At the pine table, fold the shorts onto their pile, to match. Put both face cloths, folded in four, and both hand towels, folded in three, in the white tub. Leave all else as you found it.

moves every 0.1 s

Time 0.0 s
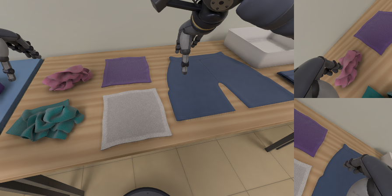C548 R529558342500600500503500600096t515488623i521606624m504606625r487607622l472604602e604530298 L406560338500600500497500400097t515512623i521394624m504394625r487393622l472396602e366560262 E502548

hold
E491499
E467495
E434490
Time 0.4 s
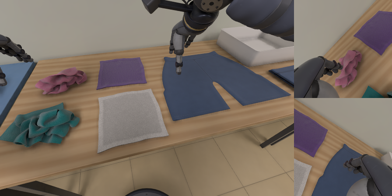C548 R521558344500600500496500600096t515488623i521606624m504606625r487607622l472604602e599530305 L398560330500600500504500400097t515512623i521394624m504394625r487393622l472396602e365560252 E498547

E401484
E378481
E369479
E376481
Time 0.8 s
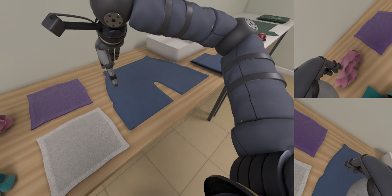C543 R463559338500600500448500585096t515488623i521606624m504606625r487607622l472604602e550532343 L363562267500600500552500415097t515512623i521394624m504394625r487393622l472396602e371562182 E468543

E399484
E433490
hold
hold
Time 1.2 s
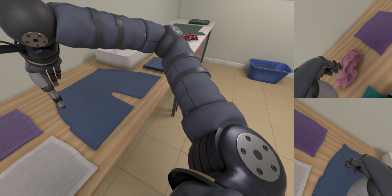C540 R434560323500600500426500567096t515488623i521606624m504606625r487607622l472604602e517533351 L358563226500600500574500433097t515512623i521394624m504394625r487393622l472396602e390562147 E452540

hold
hold
hold
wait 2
B500500507
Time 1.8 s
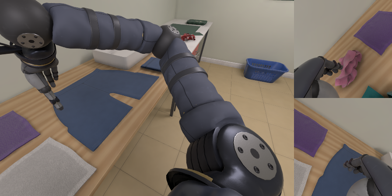C540 R433560322500600500425500566096t515488623i521606624m504606625r487607622l472604602e515533352 L358563224500600500575500434097t515512623i521394624m504394625r487393622l472396602e391563145 E451540

B500500522
L500500499 B500500541
L499500497 B500500554
R498499497 B500500559
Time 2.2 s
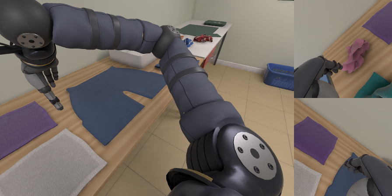C540 R432560322500600500425500566096t515488623i521606624m504606625r487607622l472604602e518533352 L358563223500600500575500434097t515512623i521394624m504394625r487393622l472396602e390562148 E451540

B500500556
B500500545
B500500527
R502500502
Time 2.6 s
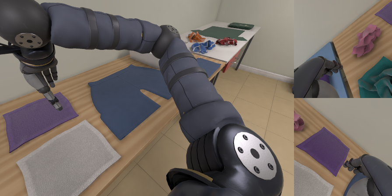C540 R432560321500600500425500566096t515488623i521606624m504606625r487607622l472604602e515533352 L358563223500600501575500434097t515512623i521394624m504394625r487393622l472396602e392562146 E451540

L501500503
hold
hold
hold
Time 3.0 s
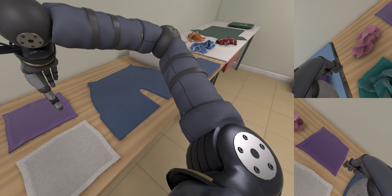C540 R432560322500600500425500566096t515488623i521606624m504606625r487607622l472604602e515533352 L358563224500600500575500434097t515512623i521394624m504394625r487393622l472396602e391563145 E451540

E501500
E513503
E540509
E574517
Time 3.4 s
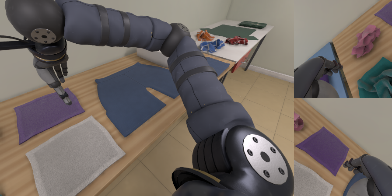C541 R437560325500600500428500570096t515488623i521606624m504606625r487607622l472604602e521533351 L358562232500600500572500430097t515512623i521394624m504394625r487393622l472396602e387562151 E454541

E604524
E624529
E628530
E616528
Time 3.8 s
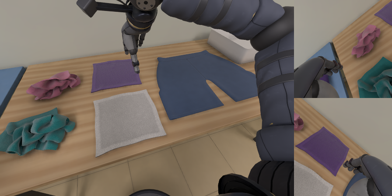C548 R497557346500600500476500597096t515488623i521606624m504606625r487607622l472604602e582530324 L380560308500600500525500403097t515512623i521394624m504394625r487393622l472396602e363560224 E486548

E589521
E553513
hold
hold
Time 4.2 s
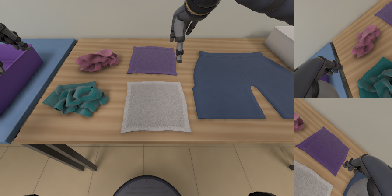C552 R525556344500600500500500600096t515488623i521606624m504606625r487607622l472604602e602529302 L402559335500600500501500400097t515512623i521394624m504394625r487393622l472396602e365559258 E500552

hold
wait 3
R500499500
R500495500e500496500 L500495500e500496500
R500489500e500489500 L500488500e500489500
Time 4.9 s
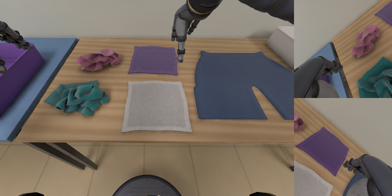C552 R525556344500600500500500600096t515488623i521606624m504606625r487607622l472604602e602529302 L402559336500600500500500400097t515512623i521394624m504394625r487393622l472396602e366559259 E500552

R500482499e500482500 L500481500e500482500
R500476499e500478500 L501476499e501479502
R500473500e499476500 L501473499e501478504
R501476500e500477500 L500476500e501479502
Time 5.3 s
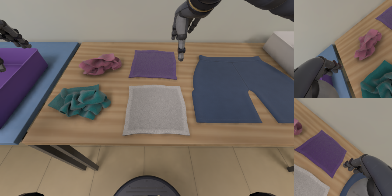C552 R525555344500600500500500600096t515488623i521606624m504606625r487607622l472604602e602528302 L403557336500600500500500400097t515512623i521394624m504394625r487393622l472396602e366559260 E500552

R500478500e500478500 L499479500e500479500
R500479500e500478500 L500479500e500478500
R500478500e500478500 L500478500e500478500
R501479500e500479500 L500478500e500478499
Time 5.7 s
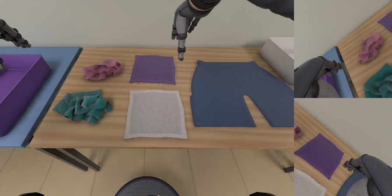C552 R525554344500600500500500600096t515488623i521606624m504606625r487607622l472604602e602528302 L402557336500600500500500400097t515512623i521394624m504394625r487393622l472396602e366559260 E500552

R500480500e500479500 L500479500e500478499
R500480500e500479500 L500480500e500479499
R500482499e501480500 L500483500e499479497
R500488499e501485500 L500489500e498482495
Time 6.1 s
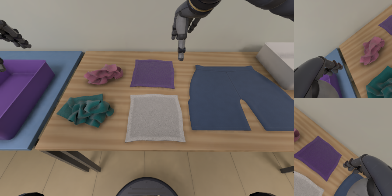C552 R525555344500600500500500600096t515488623i521606624m504606625r487607622l472604602e602528302 L402558336500600500500500400097t515512623i521394624m504394625r487393622l472396602e366559260 E500552

hold
hold
hold
R500499501
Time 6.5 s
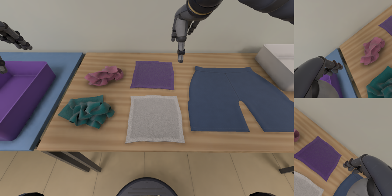C552 R525556344500600500500500600096t515488623i521606624m504606625r487607622l472604602e602529302 L402559336500600500500500400097t515512623i521394624m504394625r487393622l472396602e366559259 E500552

hold
R501501499t500502500i500499500r500499500l500499501 L504500498t500498500i500501500r500502500l500501501
R503506496500498500500t500506502i500497501m500498500 L513505496500503500500t500494502i500503501m500502500
R506513494500495500500t500503501i500497501m500496500r500496500l500497501 L523511494500505500500t500497501i500503501m500504500r500504500l500503502
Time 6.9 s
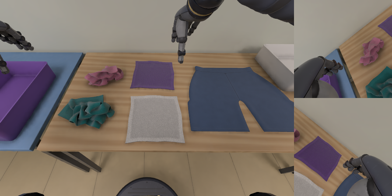C552 R525557344500600500500500600096t515489623i521605625m504606625r487606622l472604603e603530302 L404559335500600500500500400097t515511623i521395624m504394625r488394622l472396603e366559259 E500552

R509520491500492500500m500496500l500498501 L534517492500507500500m500504500l500502501
R511524489500491500500t500503500i500496500m500495500r500495500 L541522491500508500500t500497500i500504500m500505500r500505500l500502501
R510526488500491500500t500504501i500498501m500499500l500498501 L542524490500509500500t500495501i500503501m500501500l500502501
R509527487500491500500t500501500m500499500r500499500l500499501 L541525490500509500500t500499500i500501500m500501500r500501500l500502501
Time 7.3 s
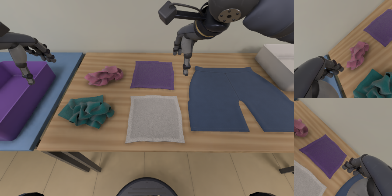C552 R529567339500600500486500599091t515494625i521600626m504601625r488600622l472601604e610537298 L421569331500600500487500401091t515505625i521400626m504399625r488400622l472401605e366562260 E500552

R508528487500491500500t500502500i500499500m500499500r500496500l500497502 L539526490500509500500t500498500i500501500m500501500r500503500l500502501
R507529486500491500500t500511502i500493501m500496500r500495500l500496502 L538527490500509499500t500490502i500507501m500504500r500505500l500502501
R507529486500491500500t500503500i500497500m500495500l500499501 L538528490500509499500t500497500i500498499m500505500l500502501
R507530486500491500500t500501499i500493499m500495500r500495500l500497501e516515485 L538528491500509500500t500498499i500502498m500505500r500505500l500504502
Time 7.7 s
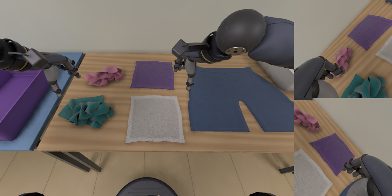C552 R533580333500600500473500596081t515501626i521596626m504597625r488596622l472598606e618545292 L438580327500600500474500404079t515499626i521408628m504403625r488404622l472404607e369568265 E500552

R506530486500491500500i500499499m500495500r500495500e516513484 L536528491500509500500m500505500r500505500
R505530485500491500500t500506499i500494499m500495500r500495500l500495502 L535529491500509500500t500495499i500503498m500505500r500505500l500504502
R505531485499491500500t500504500m500495500r500495500l500496501 L534530491500509500500t500496500i500500499m500505500r500505500l500503501
R505532485499491500500t500505500i500495500m500495500r500495500l500495501 L534530491500509500500t500495500i500503500m500505500r500505500l500504501
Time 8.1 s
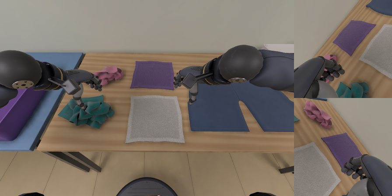C552 R535593327500600500460500592072t515503624i521589625m504591625r488590622l473589609e624551286 L453593323500600500461500408073t515497624i521409626m504409625r488411622l473410609e374576273 E500552

R504532485500492500500t500505500i500495500m500495500r500495500 L533530491500509500500t500495500i500504500m500505500r500505500l500503500
R503532484500492500500i500494500m500495500r500495500l499500499 L532531491500509500500i500509500m500505500r500505500l500502500
R502532484500491501500t500504500i500495500m500495500r500496500l499502499 L531531491500509499500t500495500i500504500m500505500r500504500l499500499
R502533484500492501500t500504500i500495500m500495500r500495500l499503498 L529532490500508499500t500495500i500504500m500505500r500505500l499498499
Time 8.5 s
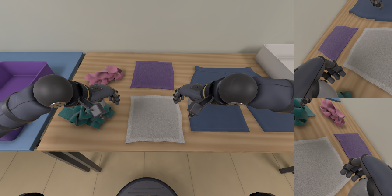C552 R536607320500600500448500586061t515508624i521583625m504585625r488583622l473583611e628558279 L467607319500600500449500414062t515492624i521416626m504415625r488417622l474417611e382587277 E500552

R502534483500493500500t500505500m500495500l499503498 L527534488500507500500t500495500i500504500m500505500l499497498
R501535482500493500500t500505500i500495500m500495500r500496500l499508498e503511490 L526535484501507500500t500496500m500505500r500504500l499502498
R500536482500493500500t500504500m500496500 L524536481501507500500t500496500i500505500m500504500l499492498
R499534482500494500500t500504500i500497500m500496500r500497500 L521534480500506500500t500496500i500505500m500504500r500503500
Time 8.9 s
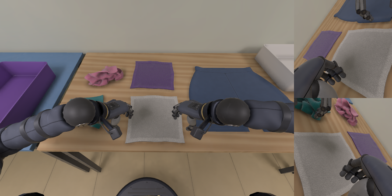C552 R537623312500600500439500580050t515514624i521578625m504579625r488579622l473588610e630564274 L479622312500600500440500420051t515486624i521420626m504421625r488421622l473417610e388597276 E500552

R499527486500495500500m500499500 L515527484500505500500t500493500m500502500l500496499
R500518491500497500500t499500500m500499500r500499500 L510518490t499500500i500501500r500501500l500499500
R500509496t500503500i500498500m500499500l500491500 L504508495500501500500t499500500l500510500
Rt499500500i500499500l500490501 L501502498
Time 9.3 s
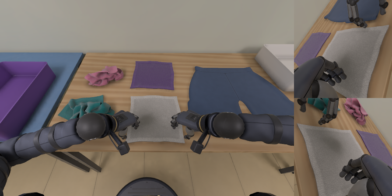C552 R537631308500600500436500577046t515516624i521576625m504577625r488577622l472588610e630568272 L483631308500600500436500423045t515483624i521423626m504423625r488423622l472414610e391603274 E500552

Rt500503500i500499500l500494500
Rt500501500i500501500l500497500
R500501500 L500501501
R500505502 L500506502
R500511503 L500511502
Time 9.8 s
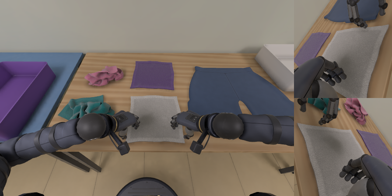C552 R537632308500600500436500577044t515518624i521576625m504576625r488577622l472579610e630568273 L483631308500600500436500423045t515483624i521423626m504423625r488423622l472421609e391603273 E500552

R501516504500499500500 L500517503499501499500
R501518505 L501519504
R500514504 L501516503500500500500
R500509502 L501510502
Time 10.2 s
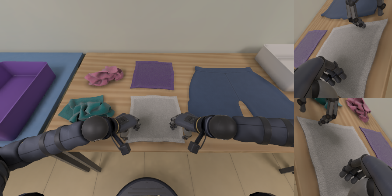C552 R537639310500600500435500576044t515518624i521576625m504576625r488577622l472579610e629571273 L484639309500600500435500424045t515483624i521423626m504423625r488423622l472421609e391605271 E500552

R500505501
hold
hold
L500500500
R501501500 L500501500
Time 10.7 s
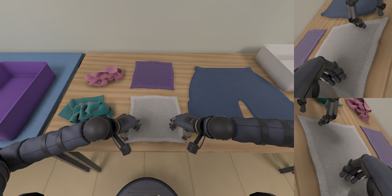C552 R537640311500600500435500576044t515518624i521576625m504576625r488577622l472579610e629572273 L484640309500600500435500424045t515483624i521423626m504423625r488423622l472421609e391605270 E500552

R501502500 L500503500
R500504500 L500504500
R500504500 L500504500
R500504500 L500504500
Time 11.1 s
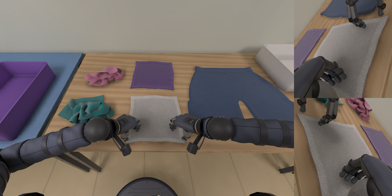C552 R537642311500600500435500576044t515518624i521576625m504576625r488577622l472579610e629572273 L484642309500600500435500424045t515483624i521423626m504423625r488423622l472421609e391605270 E500552

R500504500 L500505500
R500504500 L500505500
R500504500 L500504500
R499504499 L500504500
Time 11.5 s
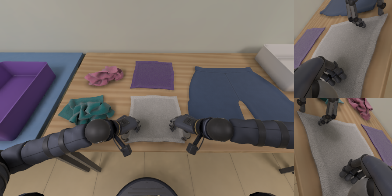C552 R537643311500600500435500576044t515518624i521576625m504576625r488577622l472579610e629573273 L484644310500600500436500424045t515483624i521423626m504423625r488423622l472421609e391606269 E500552

R499504499500501500500 L500504500
R500504500 L500504500
R500504500 L500504499
R500504500 L500505499
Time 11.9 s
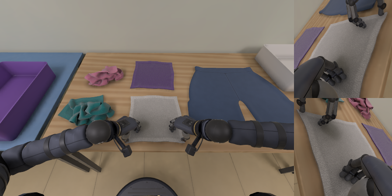C552 R537645310500600500436500577044t515518624i521576625m504576625r488577622l472579610e628574273 L484645309500600500435500424045t515483624i521423626m504423625r488423622l472421609e391606268 E500552

R500505500 L500505500
R500505500t500499500 L500505500
R500499500 L500500500t501500500i501500500
hold
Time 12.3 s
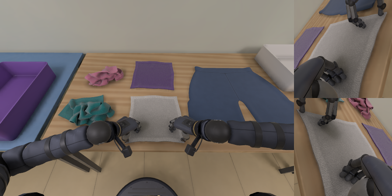C552 R537646311500600501436500577044t515517624i521576625m504576625r488577622l472579610e628575274 L484646310501600500436501424045t514483624i520423626m504423625r488423622l472421609e391607269 E500552

Rm500501500 Lt501500500i501501500m500501500
hold
Lm499500500
Lt501499500
